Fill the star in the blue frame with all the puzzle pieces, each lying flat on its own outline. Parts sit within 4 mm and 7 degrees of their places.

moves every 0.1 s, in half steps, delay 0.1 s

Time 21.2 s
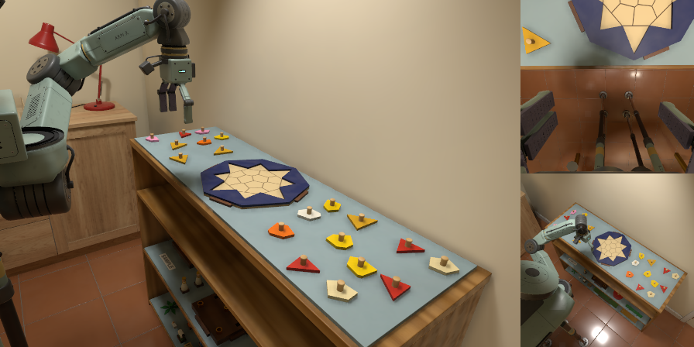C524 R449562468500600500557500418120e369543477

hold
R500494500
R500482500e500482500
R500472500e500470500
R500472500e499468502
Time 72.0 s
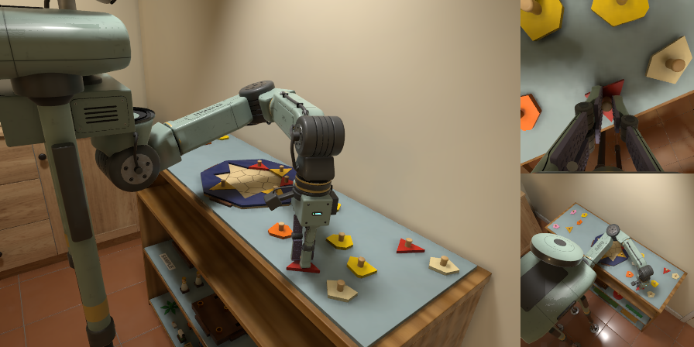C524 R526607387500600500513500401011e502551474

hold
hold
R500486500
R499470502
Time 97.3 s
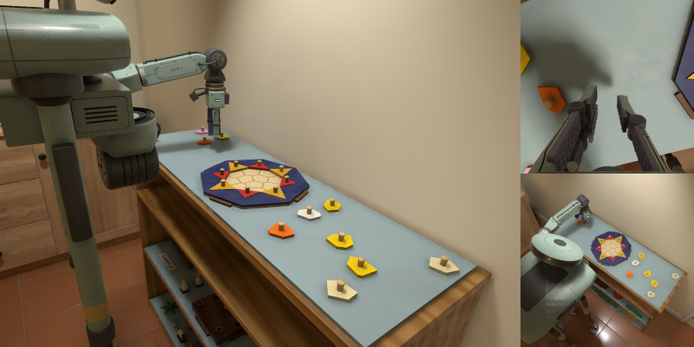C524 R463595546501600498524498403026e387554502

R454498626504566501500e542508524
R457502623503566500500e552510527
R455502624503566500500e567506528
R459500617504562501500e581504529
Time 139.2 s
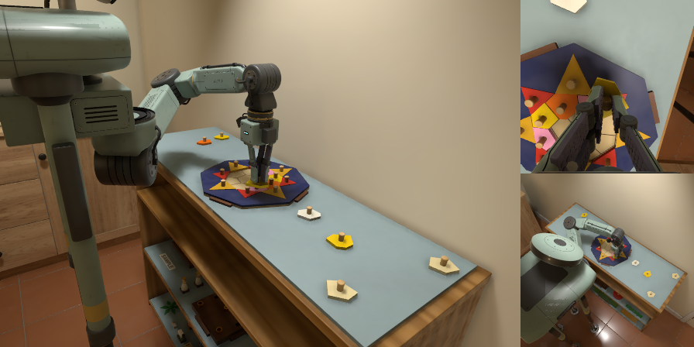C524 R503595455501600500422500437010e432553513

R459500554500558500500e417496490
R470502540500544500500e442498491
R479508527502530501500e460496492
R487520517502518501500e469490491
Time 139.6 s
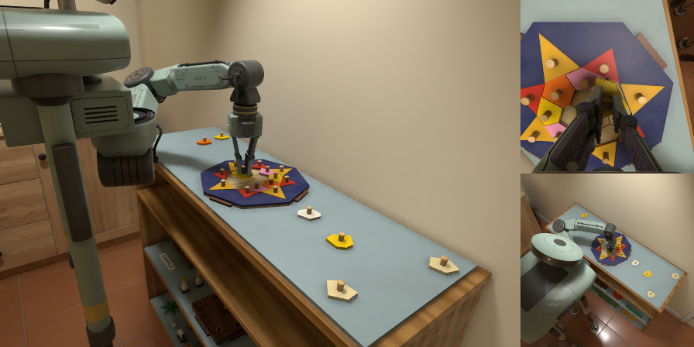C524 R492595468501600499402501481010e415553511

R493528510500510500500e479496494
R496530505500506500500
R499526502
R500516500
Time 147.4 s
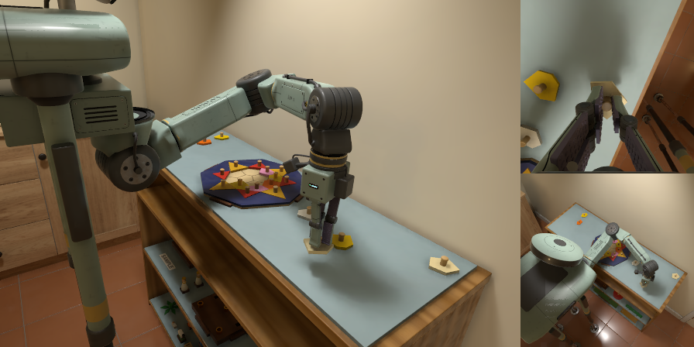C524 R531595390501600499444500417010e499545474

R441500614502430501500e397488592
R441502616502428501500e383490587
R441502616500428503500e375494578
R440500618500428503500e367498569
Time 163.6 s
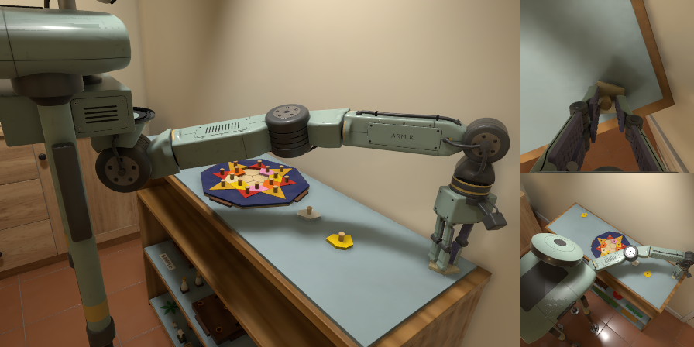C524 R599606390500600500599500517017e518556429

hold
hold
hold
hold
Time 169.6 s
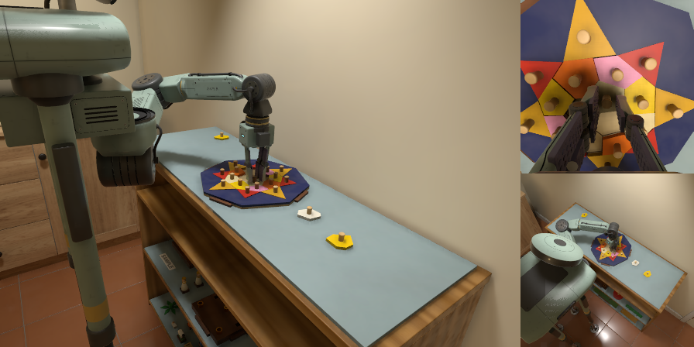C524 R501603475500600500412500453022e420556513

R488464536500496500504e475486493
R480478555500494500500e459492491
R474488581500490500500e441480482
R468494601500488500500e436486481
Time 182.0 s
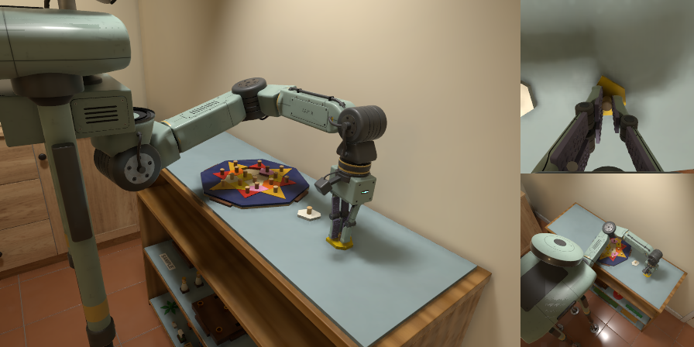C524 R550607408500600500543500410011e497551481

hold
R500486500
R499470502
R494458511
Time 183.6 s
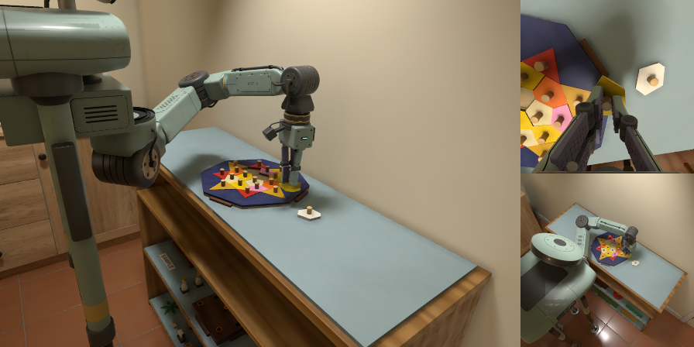C524 R523595454501600500540499408011e453553510

R440500602502502501500e392502513
R441500604e390490502
R442502602500502503500e400494496
R445500592500502500500e415510496
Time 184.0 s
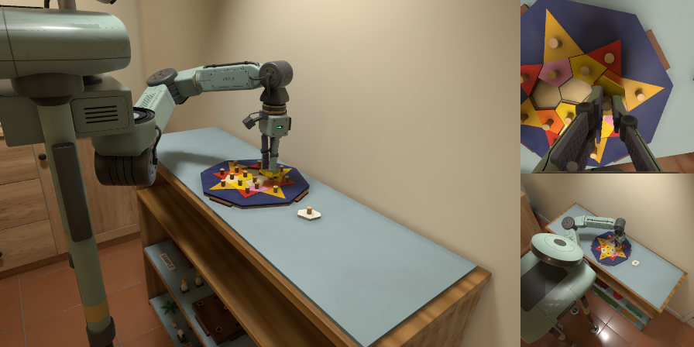C524 R510595477501600500538500408011e429552512

R456500577500502500500e434518497
R467502560e452496491
R477508540502502501500e463478486
R486518525e474486491
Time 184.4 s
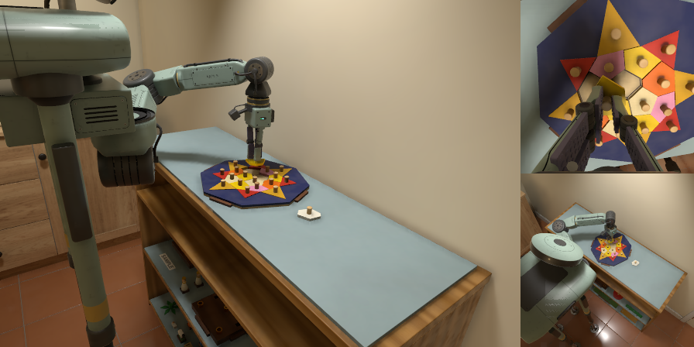C524 R500595494500600499537499407011e413553511

R492528514
R497532508
R499528502
hold
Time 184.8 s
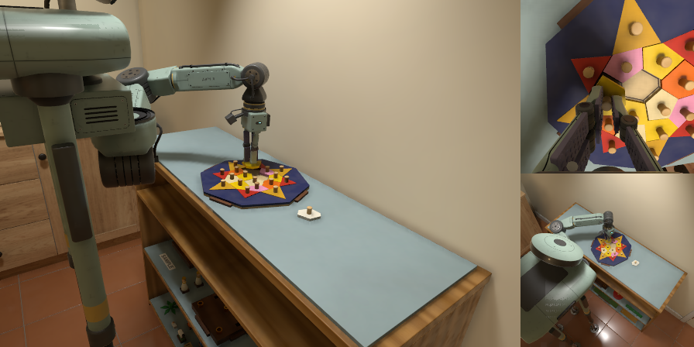C524 R498600498500600500537500407011e410553510

R500504500
R500500500
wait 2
R501502498500498500500
R501504498
R498506499500498500500
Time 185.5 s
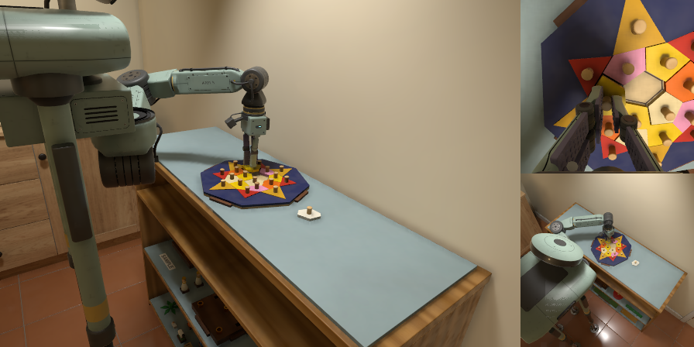C524 R498602497500600500537500407011e410554511

R498508499
R499510502
R499510502
R497508500
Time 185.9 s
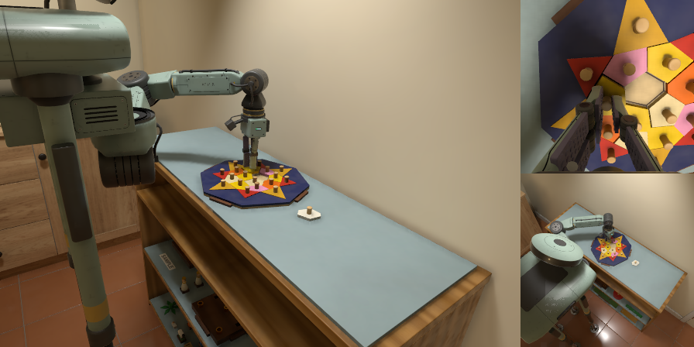C524 R498604497500600500538500407011e409555511

R497504500
R499502502
hold
hold
R500502500500500500511
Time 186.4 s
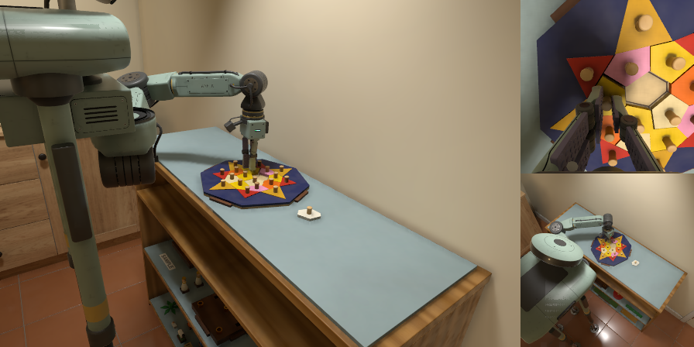C524 R498605497500600500538500407010e409556511

hold
hold
hold
hold
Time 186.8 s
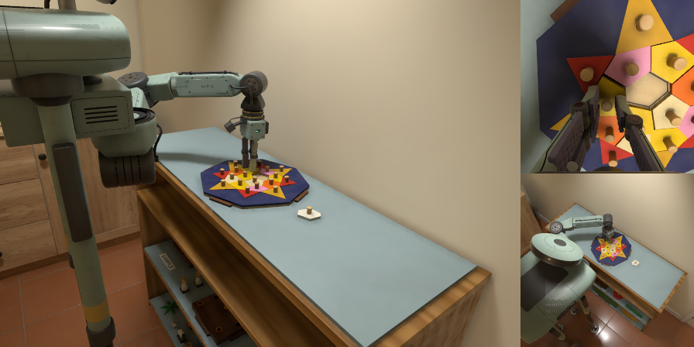C524 R497605498500600500538500407022e409556511

hold
R500490500
R500476500
R504464495500498500500
R508460486e514472495
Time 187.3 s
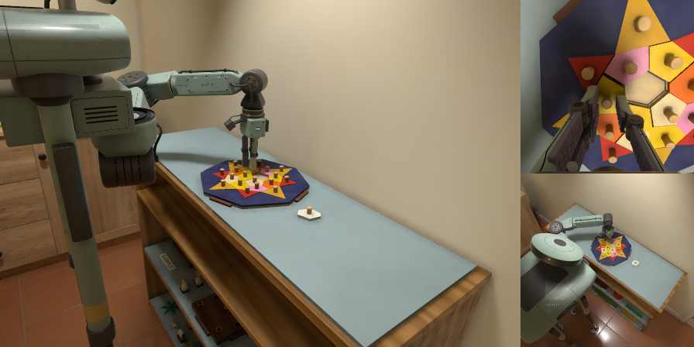C524 R498603498500600500538500407022e409555511

R520462470500496500504e525468497
R530474450500492500500e540468498
R543484430500488500500e558468499
R555494411500486500500e574466499
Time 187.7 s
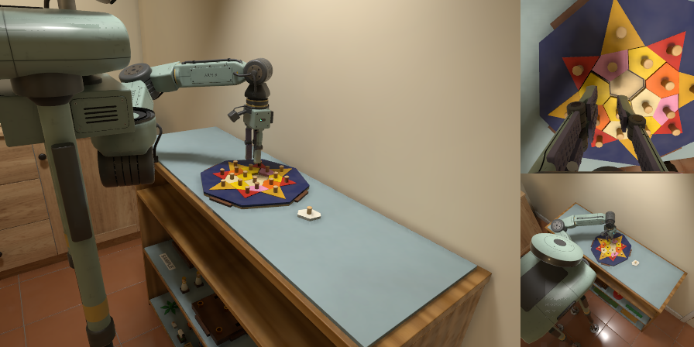C524 R501596491500600500541500409026e414549510

R561498403500486500500e586466496
R564500400500484500500e603494500
R563500397498484499500e609502495
R563502397498484499500e608494484
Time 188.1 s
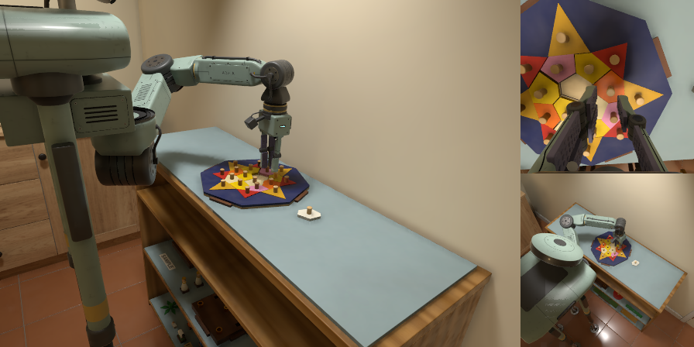C524 R514595472500600501551501414026e433543509

R562500399498484499500e613506481
R563498397498484499500e613506473
R556500410498486499500
R547500425500488500500e581506469
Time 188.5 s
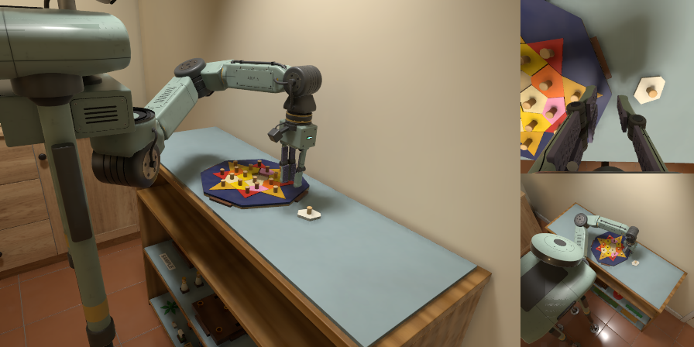C524 R527595449500600500561500420026e457544505

R535500444498492499500e567522478
R523504467498494499500e540518488
R511504483
hold
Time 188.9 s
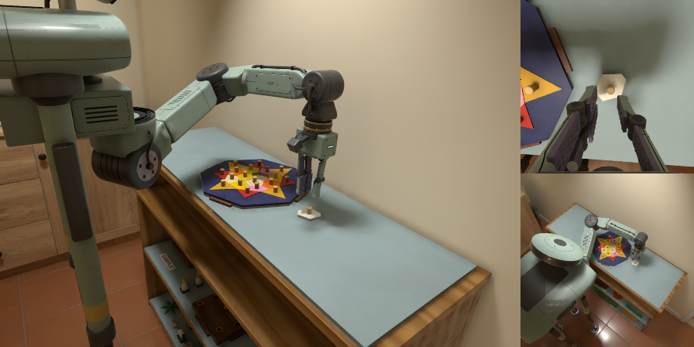C524 R535595437499600500565500424026e471546500

hold
hold
R502518501
R503534502
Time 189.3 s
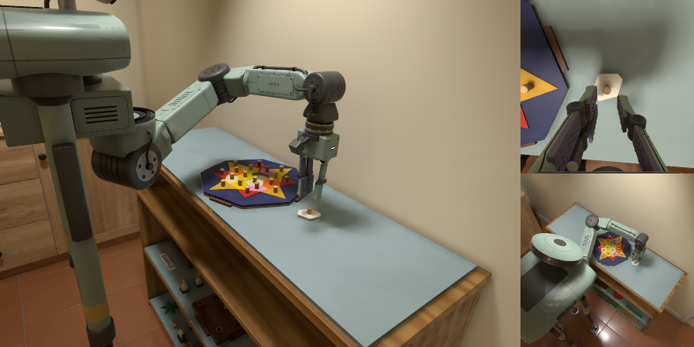C524 R535595436500600500566500425026e472546499

R502546501
R500546500
R500534500
R500520500500500500474
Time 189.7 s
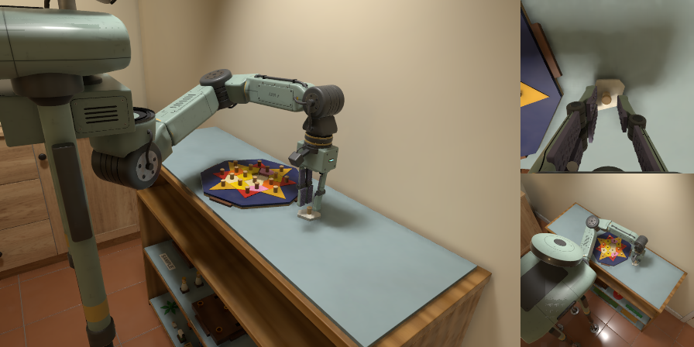C524 R536604436500600500566500425026e473550501

R500510500
R500506500
hold
hold
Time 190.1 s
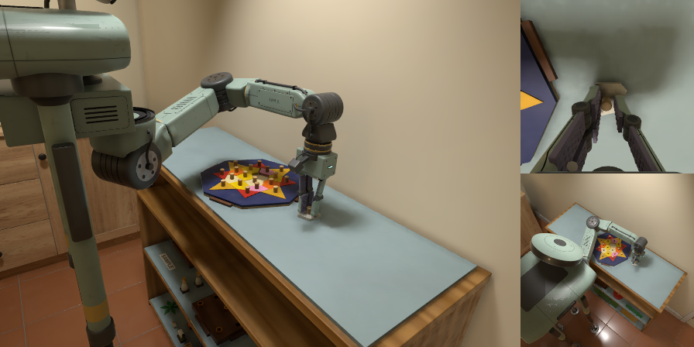C524 R536607436500600500566500425013e473552501

hold
hold
hold
R500486500e497486498
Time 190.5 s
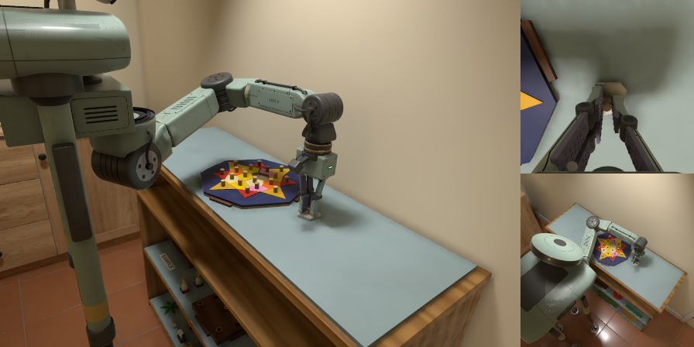C524 R536607436500600500566500425010e473552501

R499470502
R494458508500504500500
R488456519500510500500
R478462539500518500500
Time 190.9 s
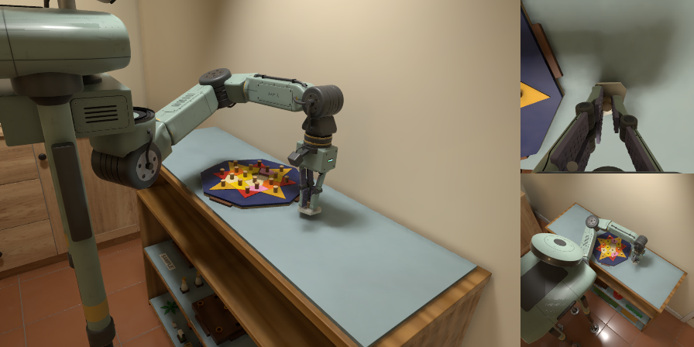C524 R535601437500600500565500424010e472549501

R468470556500526500500
R454484573500536500500e432516533
R444494586502544501500e418526538
R442500592502544501500e405514533
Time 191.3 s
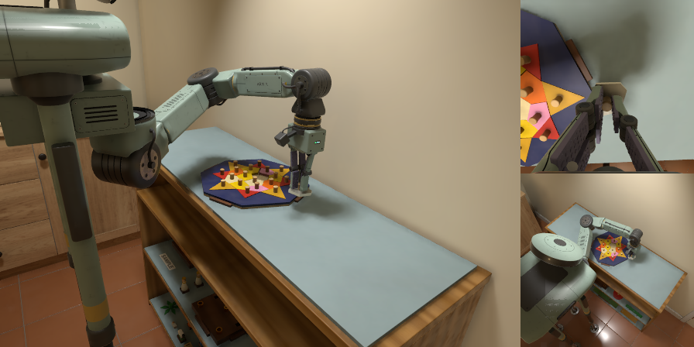C524 R529595448501600500550499413010e461550506

R443502595502546501500e397506527
R442500592502546501500e398496515
R445500589500546500500e400498509
R448500581500540500500e412500503
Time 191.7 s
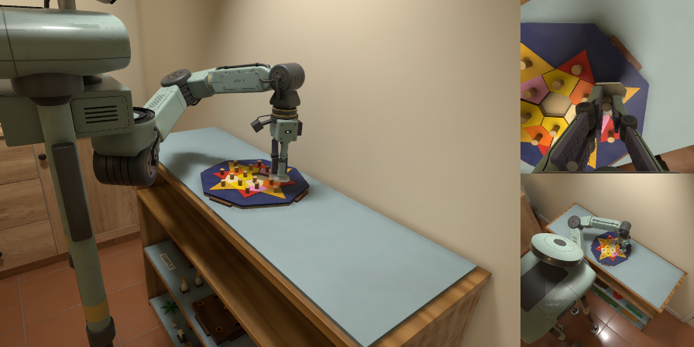C524 R516595468501600500519500402010e440553512

R458500568502534501500e427490497
R467504553502528501500e448494496
R476508537502520501500e466506499
R485518523500512500500e482516501
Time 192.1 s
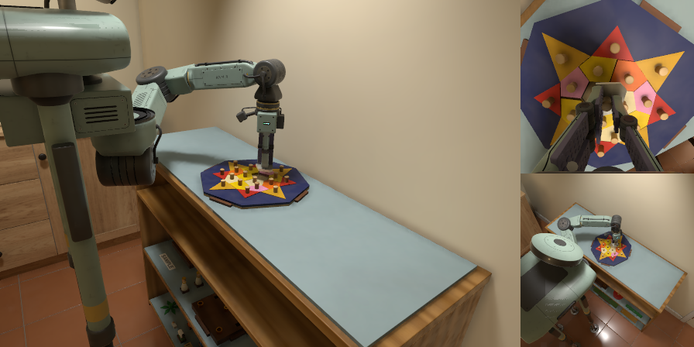C524 R508595482501600500495500400010e423552512

R493528512500506500500
R498530506
R499528502
R500516500
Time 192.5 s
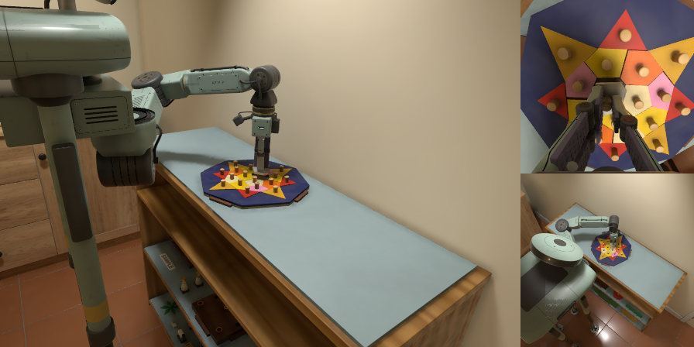C524 R505600486500600500487500401010e420556513

hold
hold
hold
R500502497
R500504497500502500500
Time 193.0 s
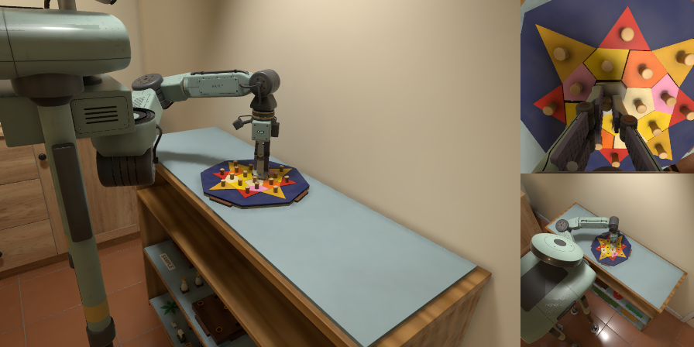C524 R505602486500600500487500401010e420557513

R500506500
R500508500
R500510500
R500510500
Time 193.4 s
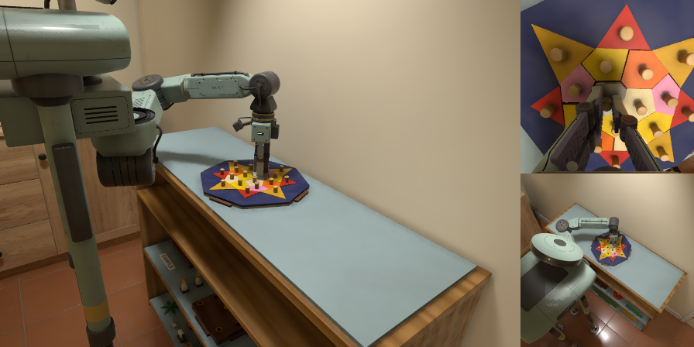C524 R505604486500600500486500401010e420558513

R500508500
hold
R500502500
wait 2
R500502500500500500511
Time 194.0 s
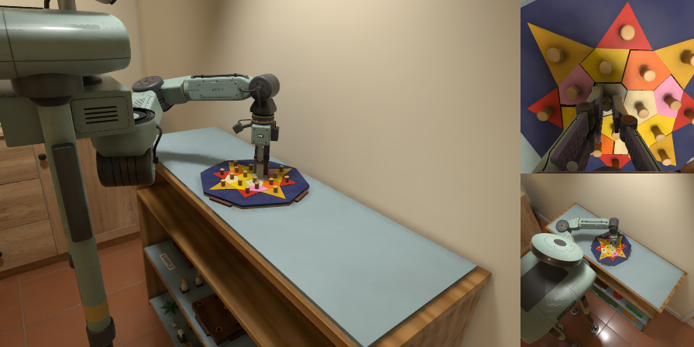C524 R505605486500600500486500401010e420559513

hold
hold
hold
hold
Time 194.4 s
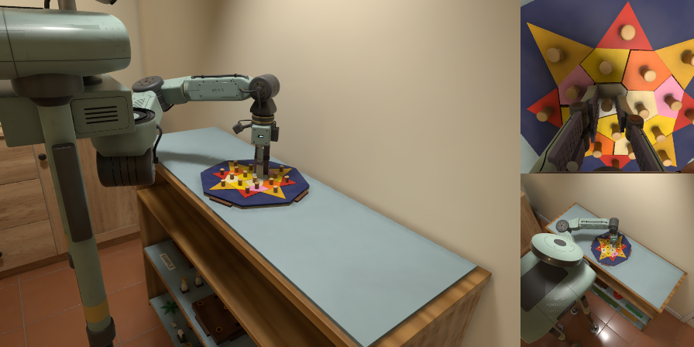C524 R505606486500600500486500401022e420559514

hold
R500490500
R500474500
R500462500e504478495
R500462500e502474494
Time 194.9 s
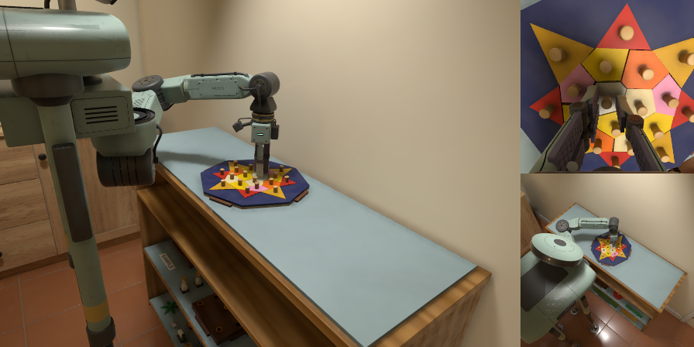C524 R505603486501600500486500401022e420558513

R497460498500496500540
R492452497500492500540
R484444491500480500540
R471438483499466502540
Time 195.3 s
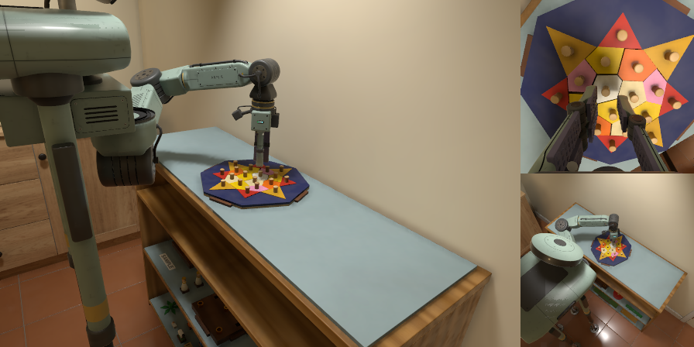C524 R504594486501600500489500401029e420552512

R460442477499454502540e463448476
R452452474500448500540e455448470
R455462473500448500540e455456470
R464474478499458502540e463468476
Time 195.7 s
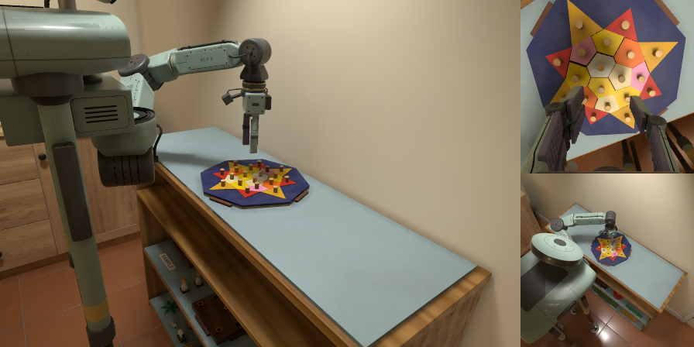C524 R496582481500600500520500402063e412542507

R474484485499470502540
R484492491499482502539
R492496497500490500500
hold
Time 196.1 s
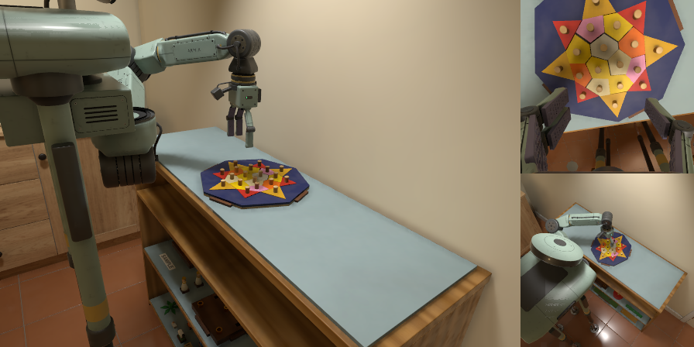C524 R491578478500600500542500409094e406537503

R498500499
hold
hold
hold
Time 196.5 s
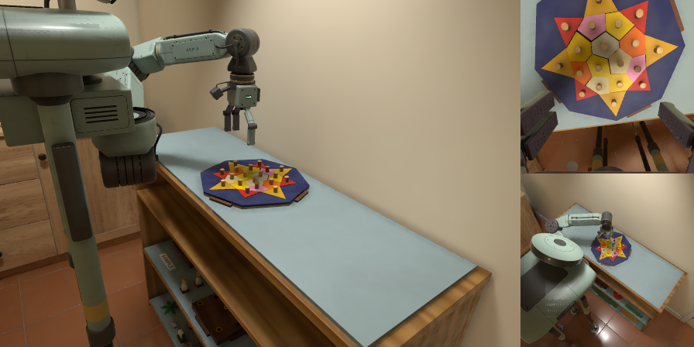C524 R490577477500600500544500410120e406537503

hold
hold
hold
hold
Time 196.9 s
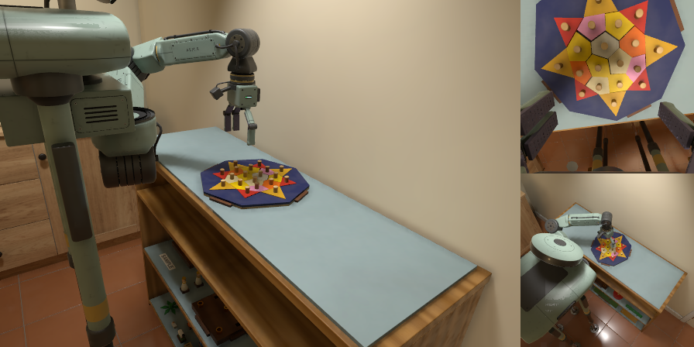C524 R490577477500600500544500410120e406537503

hold
hold
hold
hold
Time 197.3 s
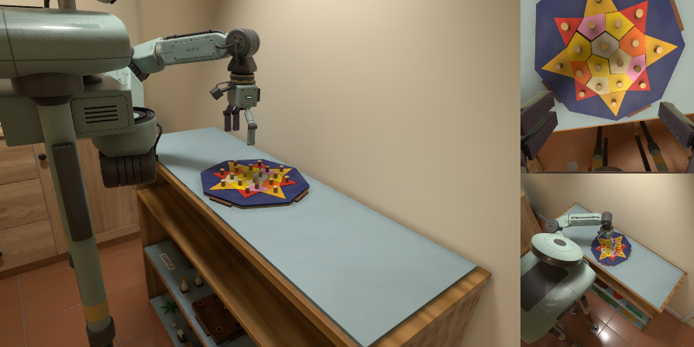C524 R490577477500600500544500410120e406537503

done
